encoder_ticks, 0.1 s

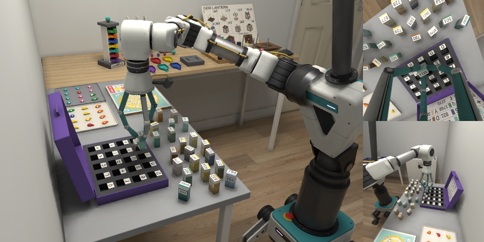R joints 137 41 -96 98 110 -99 31, 684 -193 112, 0 0 -100, 90 44 0, 20, tips 0 -16 199, 14 8 199, -14 9 199. Torso joints 109. Base. Camera 947 534 594, -42 -76 -49, -88 47 3
3602,2514,959,3158,3305,925,2400,20,0,-16,199,14,8,199,-14,9,199,109,0,0,2048

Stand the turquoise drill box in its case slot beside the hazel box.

3602,2515,958,3160,3304,926,2402,4,0,-9,198,7,5,197,-6,1,196,109,0,0,2048
